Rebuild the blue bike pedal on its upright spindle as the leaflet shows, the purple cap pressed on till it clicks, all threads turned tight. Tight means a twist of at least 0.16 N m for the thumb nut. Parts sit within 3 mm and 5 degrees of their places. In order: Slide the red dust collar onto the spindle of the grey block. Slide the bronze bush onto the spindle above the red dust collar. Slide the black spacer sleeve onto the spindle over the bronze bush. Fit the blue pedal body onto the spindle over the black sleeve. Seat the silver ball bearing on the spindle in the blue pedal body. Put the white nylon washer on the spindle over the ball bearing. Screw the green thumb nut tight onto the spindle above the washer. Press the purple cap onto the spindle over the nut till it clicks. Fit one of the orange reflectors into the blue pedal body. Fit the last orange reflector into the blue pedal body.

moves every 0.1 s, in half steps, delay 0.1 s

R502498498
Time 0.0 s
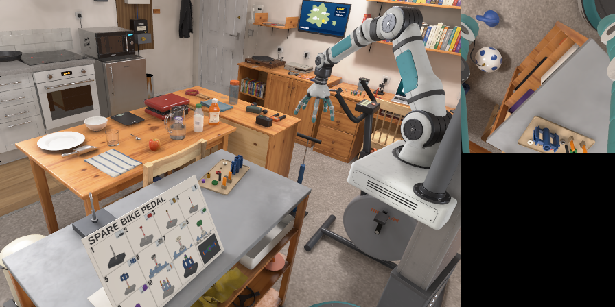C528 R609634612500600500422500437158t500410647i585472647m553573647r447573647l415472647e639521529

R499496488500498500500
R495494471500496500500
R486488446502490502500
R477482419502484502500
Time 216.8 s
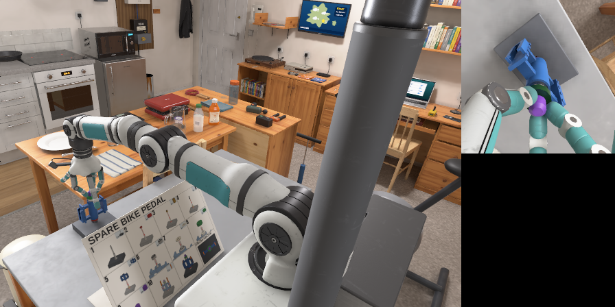C528 R384674484500600500562500579014t500485648i611464631m509511649r491513648l387463629e464594423

Rl503501503
R504496498i499500501l505501504
R506494499
R506492499
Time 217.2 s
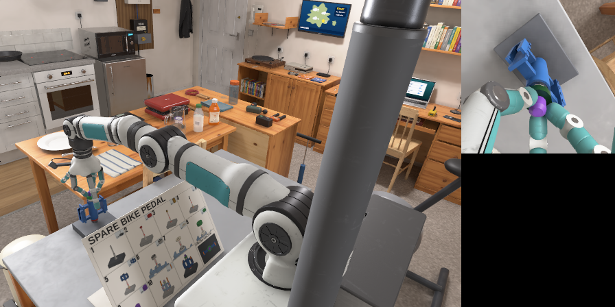C528 R384675483500600500562500579014t500485647i610464632m509512647r491512647l391464633e464594423

R504492498t500502499i499500501l502501502
R504492498
hold
hold
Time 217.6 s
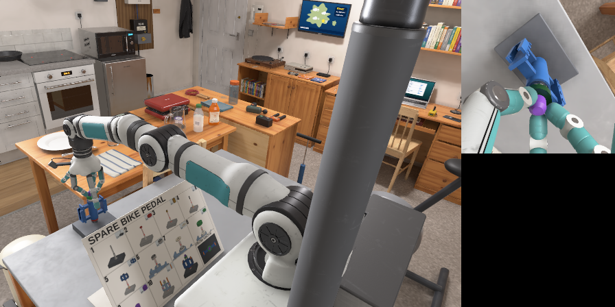C528 R384674483500600500562500579014t500485647i609464633m509512647r491512648l394465635e464593423

Rl499500499
Rt500502499m499498499r501498499
Rt500501500m500499500r500499500l499500500
Rt500499500m500501500r500501500
Rm500501500l501500501
Rt500499500m501501500r499501500
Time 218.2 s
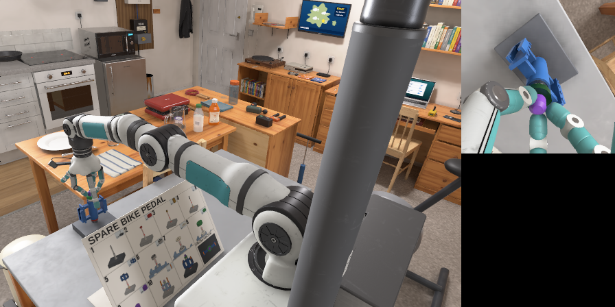C528 R384674483500600500562500579016t500484647i609464633m509513648r491513648l394465635e464593423

Rt500498500m501501500
Rt500497500m502503500r498502500
Ri502500499m502503499r498502499l497499497
Ri503499498m501502499l496499496
Ri503499497
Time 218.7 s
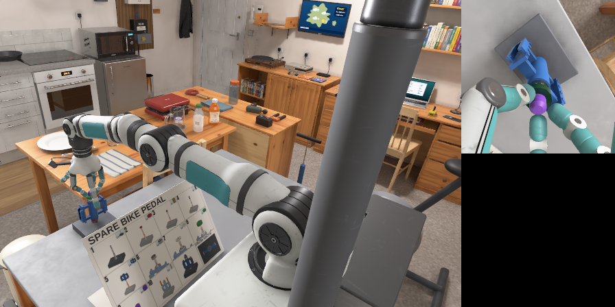C528 R384674483500600500562500579021t500481647i609464633m511515647r489515648l394465635e464593423

Rl494498494
R504492498
R504484498i501500499
R504480500
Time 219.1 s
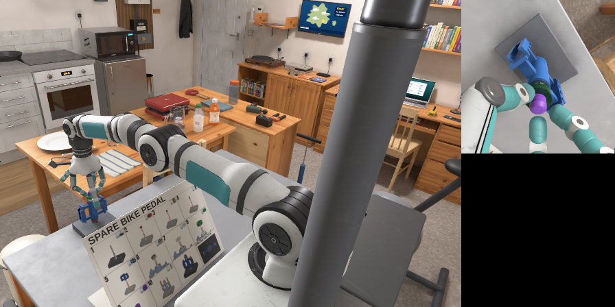C528 R384673483500600500562500579023t500481647i612463630m511516647r488516647l393465635e464593423

R506482499l494498495
R506488499
hold
hold
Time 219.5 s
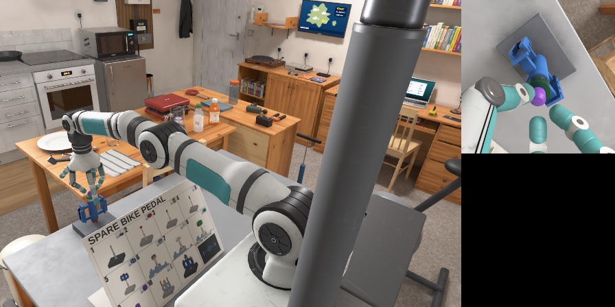C528 R384670483500600500562500579023t500481647i612464629m511516647r488516647l390464632e465591423

R513488506t500502500m499499500r502498500
R529478513500498500500t500503498m499498499r502498498
R555478530500496500500t500507497i497501503m497496498r504495497l501500500
R581488545500496500500t500501500i501500500m500499500r500499500l499500498
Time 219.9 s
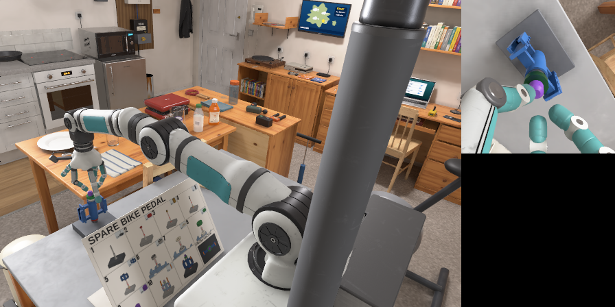C528 R385669484500600500562500579021t500482647i612464629m511515647r489515647l389464631e466587423

R594498555500496500500t500502499i499500501m499498499r501498499l499500499
R598506555500494500500t500504498i497501503m498497498r502497498l499500500
R596512555500494500500t500498501i501500499m500501501r499501501l496499496
R596516555500494500500i503499497
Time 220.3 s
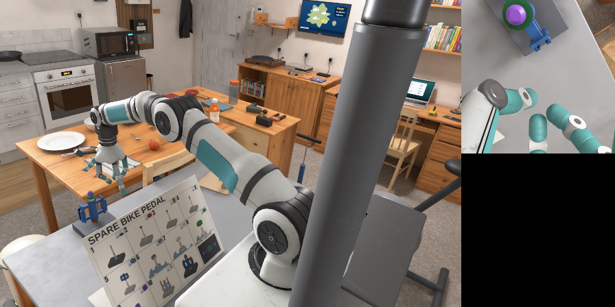C528 R404668496500600500558500581013t500487645i610464632m509512645r491512645l391465633e474574428

R596518557500494500500m501502502
R596518555500494500500
R594520555500494500500
R594522555500494500500
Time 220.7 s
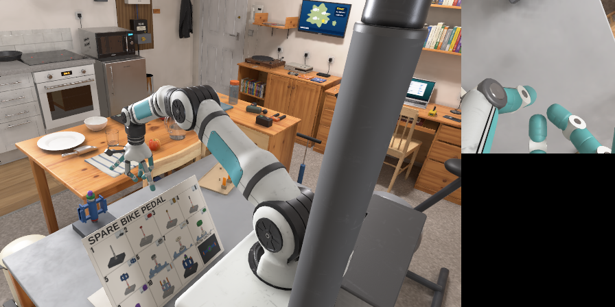C528 R422671507500600500555500583018t500484646i611464631m510514647r490513646l388464630e484569434

R594524555500494498500
R594524555500494498500
R593524553500494500500
R593524553502494500500
